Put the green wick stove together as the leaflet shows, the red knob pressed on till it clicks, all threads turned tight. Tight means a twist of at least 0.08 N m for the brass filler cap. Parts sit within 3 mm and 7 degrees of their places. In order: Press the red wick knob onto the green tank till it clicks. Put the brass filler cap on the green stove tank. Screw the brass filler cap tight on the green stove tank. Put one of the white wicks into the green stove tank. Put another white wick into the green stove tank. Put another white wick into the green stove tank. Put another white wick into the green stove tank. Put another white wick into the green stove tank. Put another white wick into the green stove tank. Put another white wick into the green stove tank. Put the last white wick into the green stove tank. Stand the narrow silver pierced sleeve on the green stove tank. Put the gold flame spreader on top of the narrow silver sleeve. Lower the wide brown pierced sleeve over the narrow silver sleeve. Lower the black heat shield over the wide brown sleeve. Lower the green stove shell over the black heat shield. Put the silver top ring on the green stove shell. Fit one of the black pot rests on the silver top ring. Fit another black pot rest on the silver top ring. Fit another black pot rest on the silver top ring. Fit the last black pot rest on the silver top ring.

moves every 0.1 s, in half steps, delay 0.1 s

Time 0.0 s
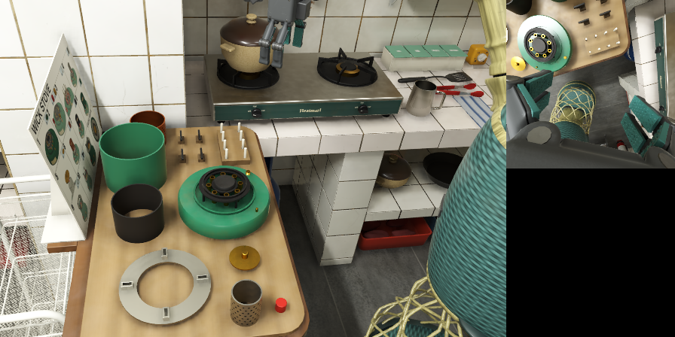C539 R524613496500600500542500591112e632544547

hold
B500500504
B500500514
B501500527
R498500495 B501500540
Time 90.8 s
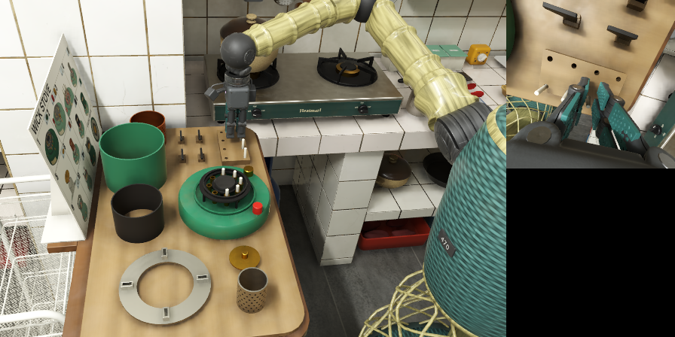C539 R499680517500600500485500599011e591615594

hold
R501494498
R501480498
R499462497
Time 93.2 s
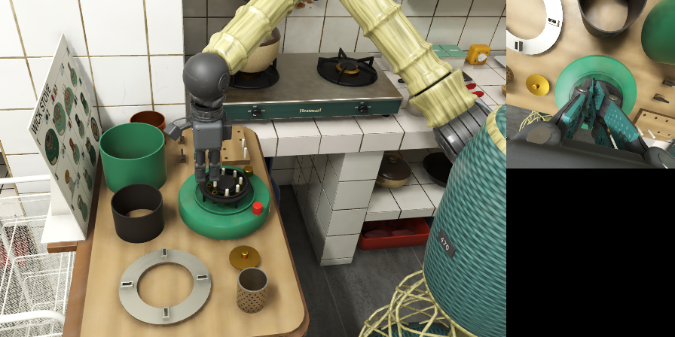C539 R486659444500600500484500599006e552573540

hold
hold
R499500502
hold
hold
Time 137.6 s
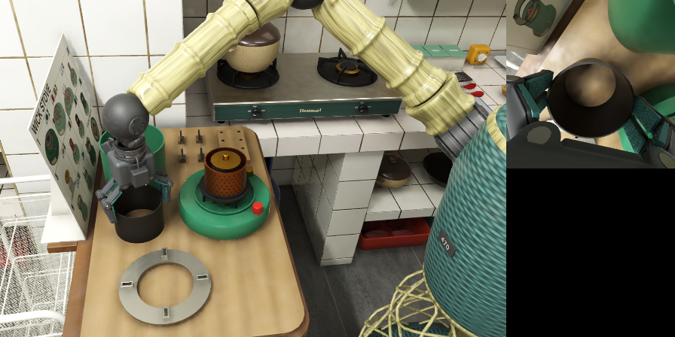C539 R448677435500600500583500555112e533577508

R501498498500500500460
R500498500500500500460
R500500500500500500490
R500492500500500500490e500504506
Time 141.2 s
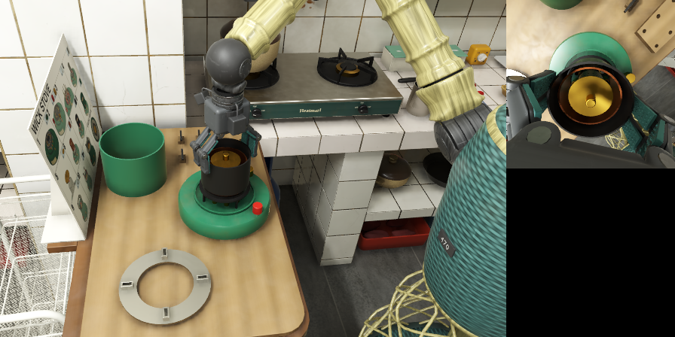C539 R495655452500600500584500555107e568559540

R500500500
R500504500
R501508498
R501510498
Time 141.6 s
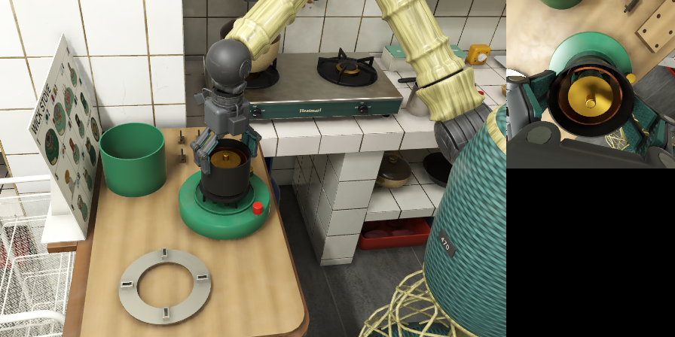C539 R495656452500600500584500555107e568559540

R500510500
R500508500
R501508498
R501504498
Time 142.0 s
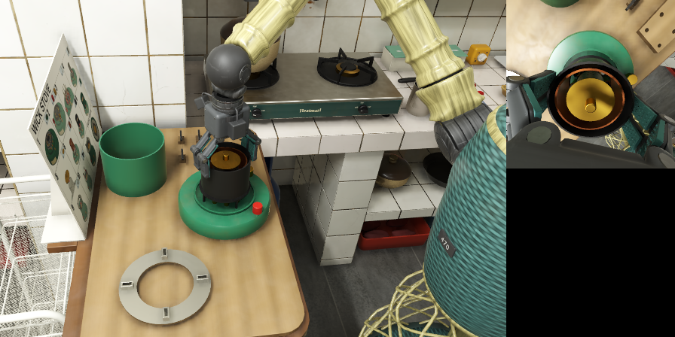C539 R495658453500600500584500555107e567559540

hold
hold
R500500500500500500510
hold
hold
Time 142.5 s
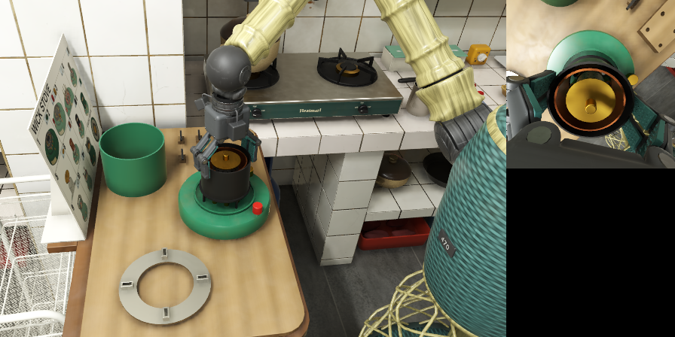C539 R495659452500600500584500555108e567559540

hold
R501490498
R501472498e509498505
R493460506e511500511
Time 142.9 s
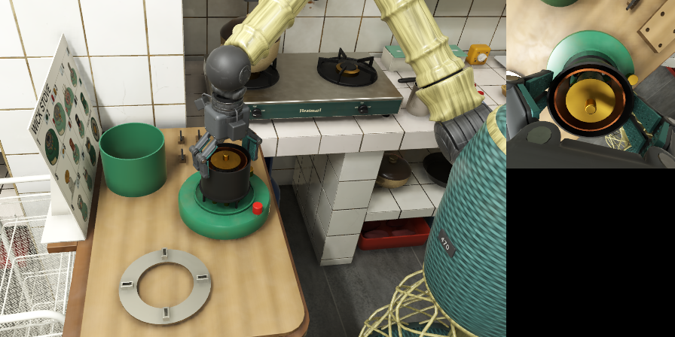C539 R495658452500600500584500555112e567559540

R480460518
R458468533
R434478552e490518515
R416488565e481528516
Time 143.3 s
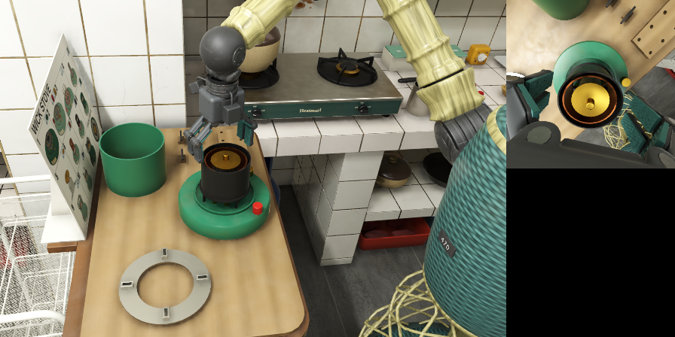C539 R491650456500600500583500555112e569560542

R409494573e476530512
R409498573e475530510
R409502573e471528504
R413508568e470528501
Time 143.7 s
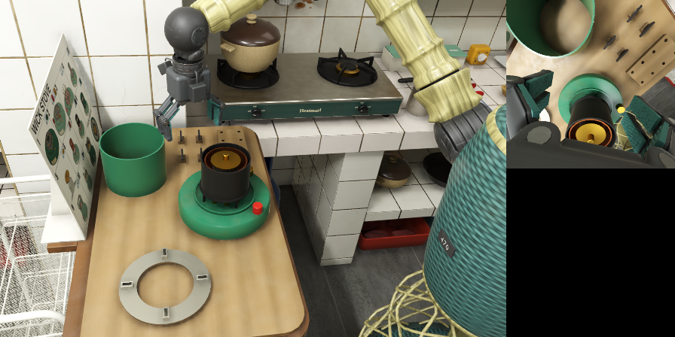C539 R472648472500600499583500555112e564566545

R422512560e470528500
R442520547
R469528525
R489526507
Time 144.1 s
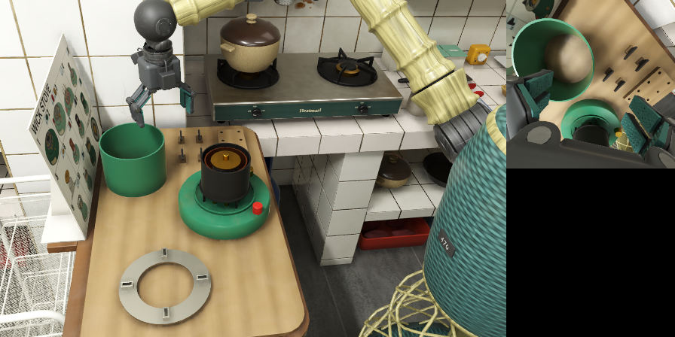C539 R456651485501600499584500555112e557572545

hold
R501502498
hold
hold
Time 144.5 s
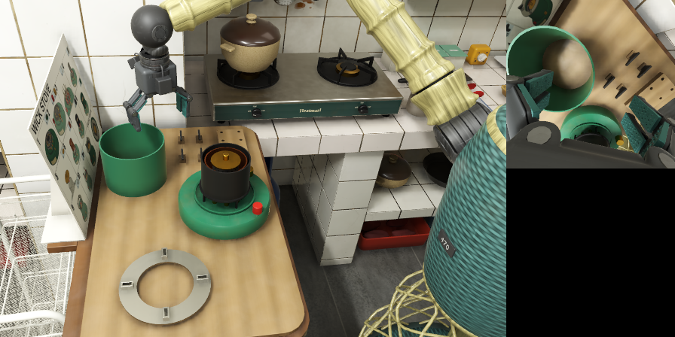C539 R454654486500600500584500555112e556573545

R500506500500500500460
R497514501500500500460
R497518501500500500460
R497516501500500500460
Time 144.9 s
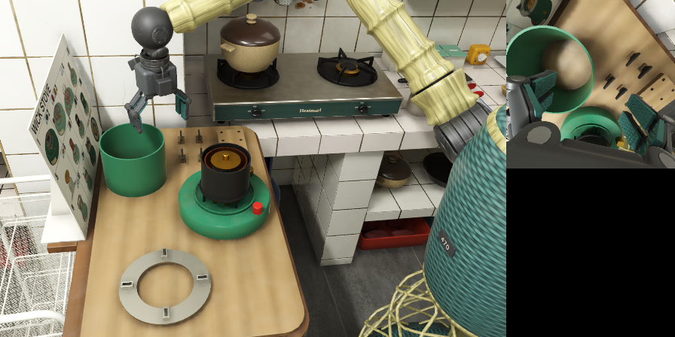C539 R454656486500600500584500555097e556574545

R500514500500500500460
R500514500500500500468e496510505
R500516500
R500516500
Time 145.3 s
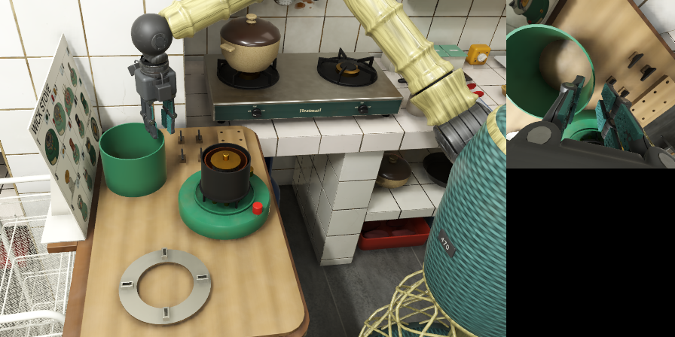C539 R453659487500600500584500555024e555575545

R501510498
hold
hold
hold
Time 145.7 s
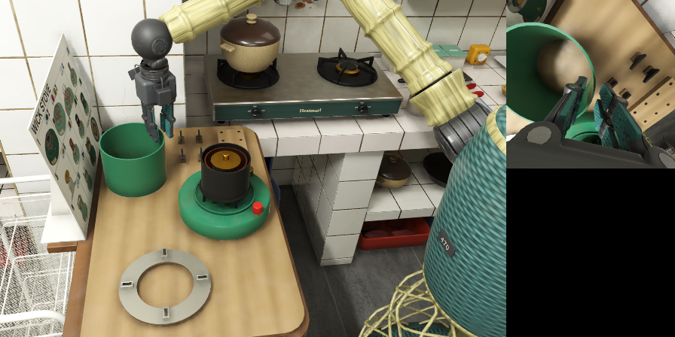C539 R453662487500600500584500555024e554576546

R501500498500500500476
hold
hold
hold
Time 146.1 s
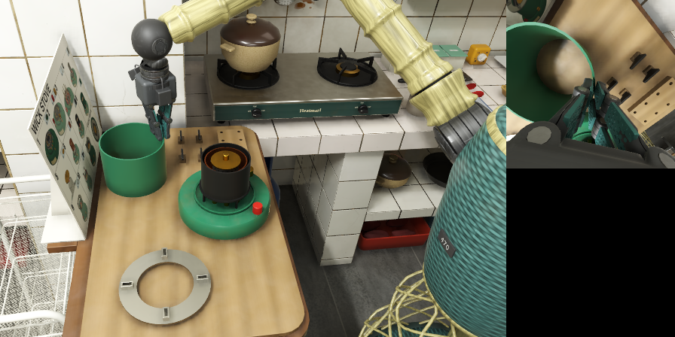C539 R453662487500600500584500555006e554576546

R501490498
R501474498
R503448497e513486500
R506422496e521478501
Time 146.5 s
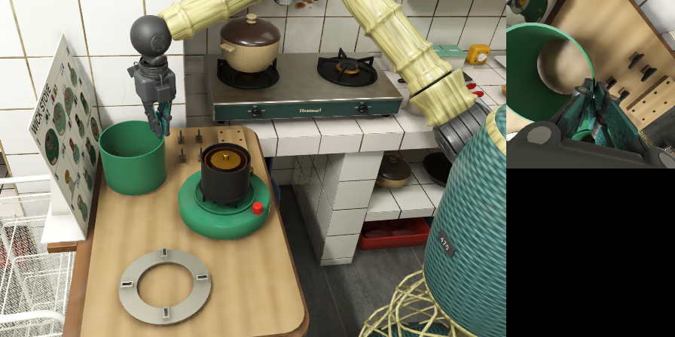C539 R453659487501600500583499555006e555575545

R515402493e528470500
R528392487e536464501
R546394481e544460502
R561400474e550458504
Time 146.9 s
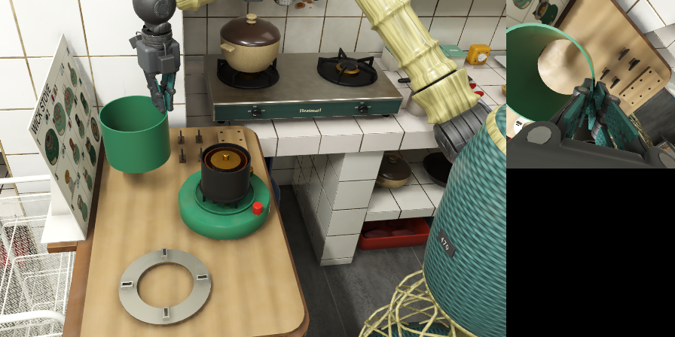C539 R458638485500600500584500555006e560569545

R574410468e552462509
R582422462e555464512
R592438460e557468513
R600450456e558472515
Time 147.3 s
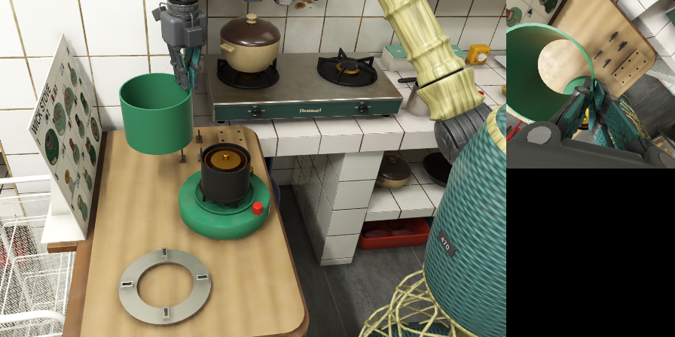C539 R474620478500600500584500555006e571561546

R607464454e558476517
R609476453e546492526
R605492454e517528547
R595508458e491556559
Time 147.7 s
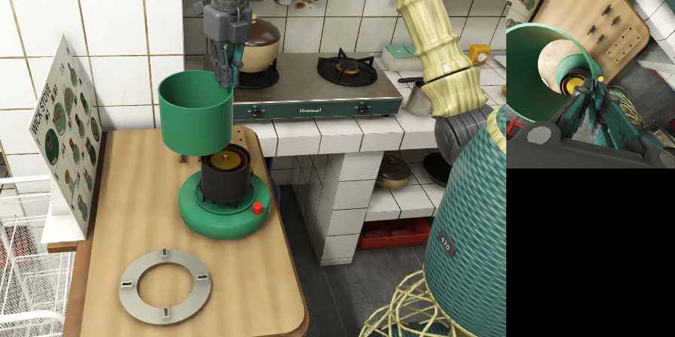C539 R497614468500600501584500555006e583556550

R571524471e482556549
R543532482e487536529
R521526489
R507512494
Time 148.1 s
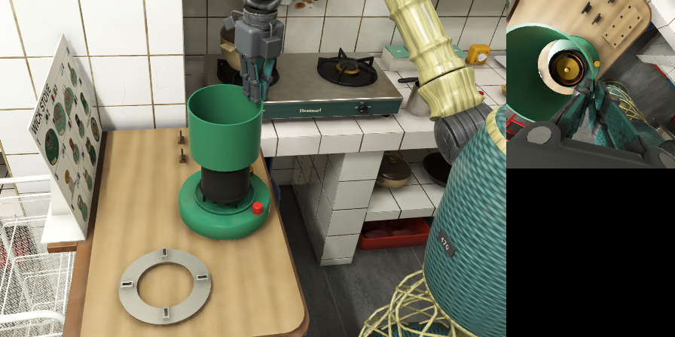C539 R509618463500600500583500555006e581565559

hold
R500500500499500502500
hold
R501510498
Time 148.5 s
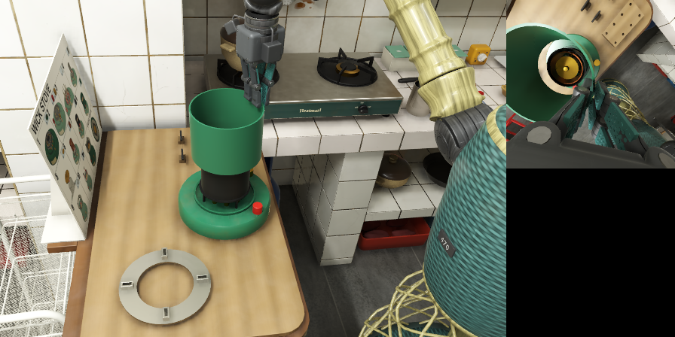C539 R510620462500600500584500555006e581566559

R499528497499500504500
R498552499
R502570501497500503500e487526517
R502576501e483530517
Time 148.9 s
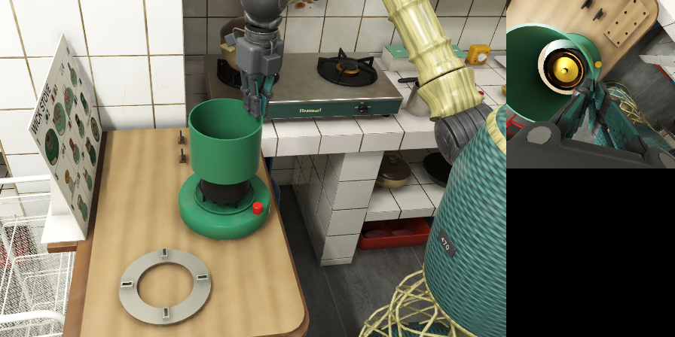C539 R510628462499600500584501555006e580567560

R502576501e483526511
R501566498e485520507
R501550496e488516504
R503530499
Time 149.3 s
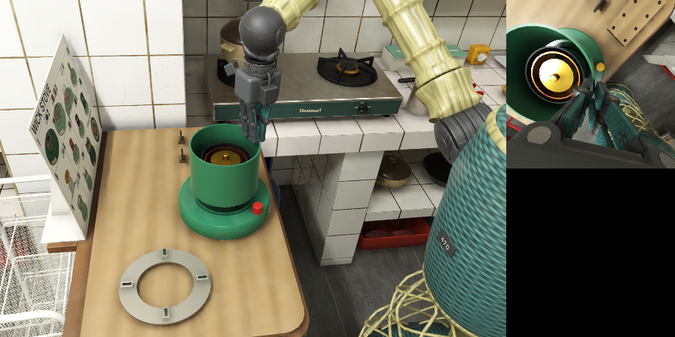C539 R510644462499600499584502555006e576572563

hold
hold
hold
R501498498
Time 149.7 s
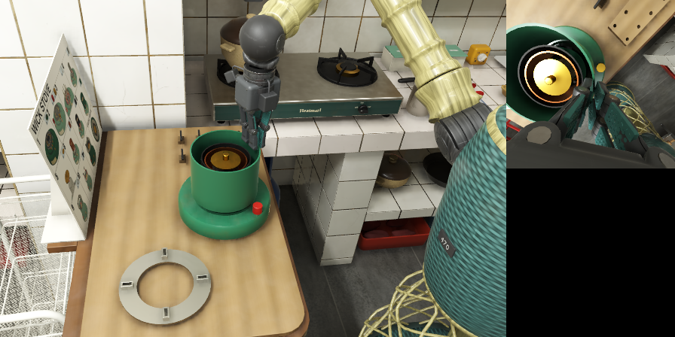C539 R510647462498600499584502555006e576573563

R501500498
R500504500
R500508500
R503510499
R503508499
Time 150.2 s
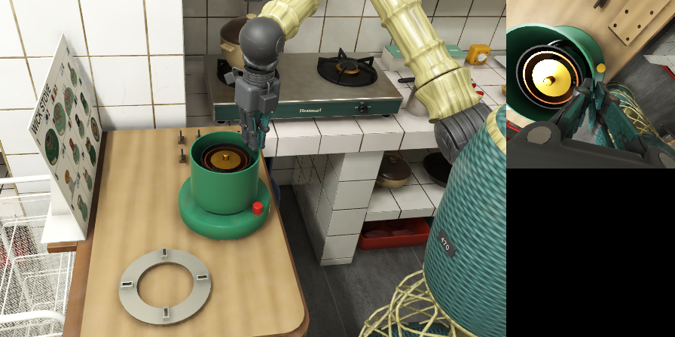C539 R510649462499600499584502555006e575574563

R501508498
R501506498
hold
R500498500
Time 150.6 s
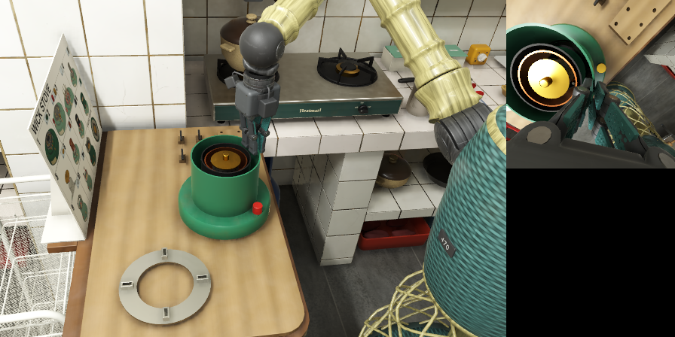C539 R510651462498600499584502555006e575574563

hold
hold
R501500498502500501510
R501500498502500501506
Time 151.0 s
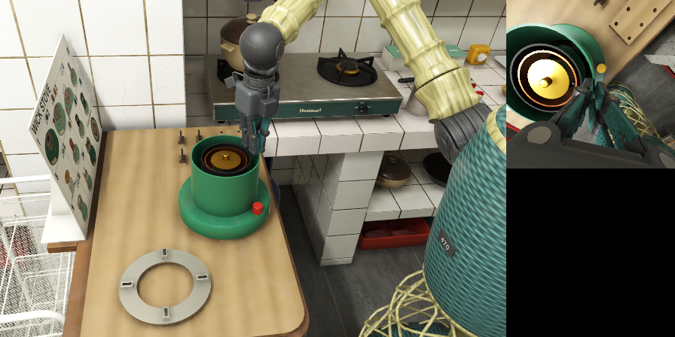C539 R510651462498600499584502555006e575574563

hold
hold
R499490497
R496470492e501494496
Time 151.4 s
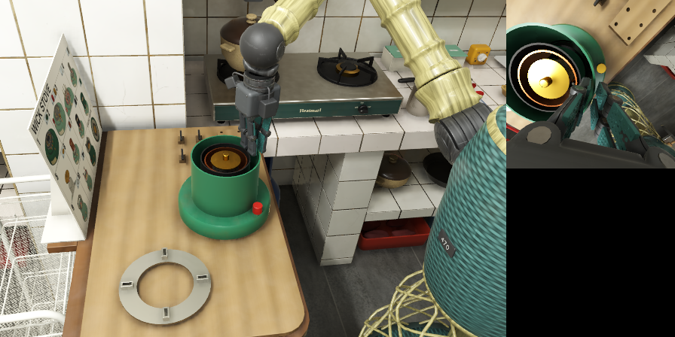C539 R510651462498600499583502555012e575574563

R487458472500498500500e488482474
R470460438500496500500e467466441
R454468406500494500500e448458410
R448480389501492498500e437462395
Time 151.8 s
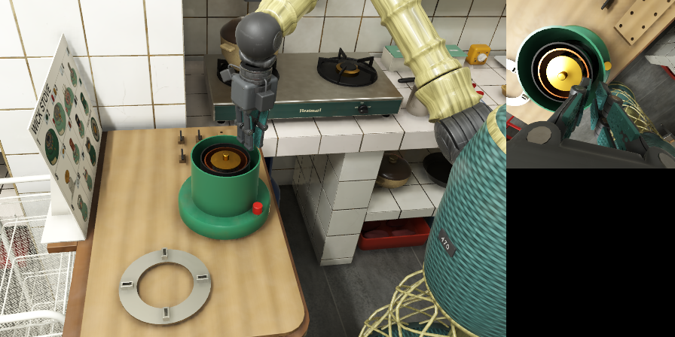C539 R507643456498600499583502556012e572570556

R446492386500492500500e432472391
R444506387500492500500e430484391
R444524387500490500500e429496392
R447544391500490500500e432508396
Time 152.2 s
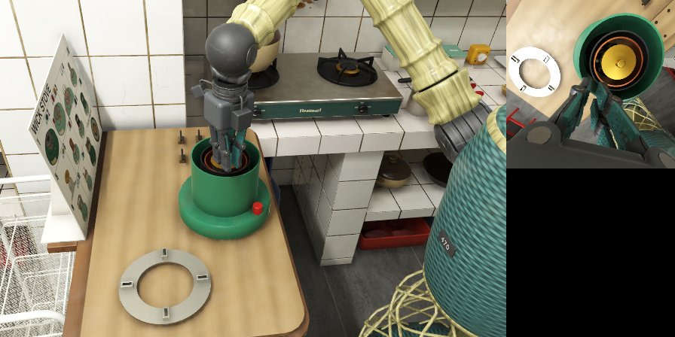C539 R495641432499600500579500561012e557563533

R455566404498492499500e434522407
R462586420497492501500e437534423
R470602442499492502500e443538440
R482610463499492502500e453540459
